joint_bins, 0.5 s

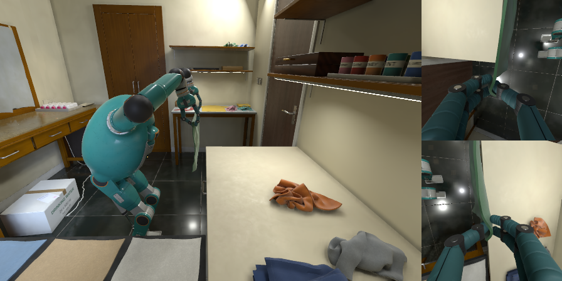R joints 123 86 -56 126 -72 95 -108, 423 -197 1088, 33 9 -94, 94 0 33, 0, tips 0 -11 147, 12 5 147, -12 5 148. L joints 135 87 -71 126 -71 89 -109, 425 193 1087, 33 -8 -94, -94 0 -33, 0, tips 0 6 147, 12 -7 148, -12 -4 147. Torso joints 397. Base. Camera 473 -1125 1347, 3 93 -36, 100 -3 1

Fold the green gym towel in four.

103 127 120 138 113 111 130 0 128 128 128 128 128 128 128 128 128 103 128 120 137 114 111 130 0 128 128 128 128 128 128 128 128 128 128 128 128 128
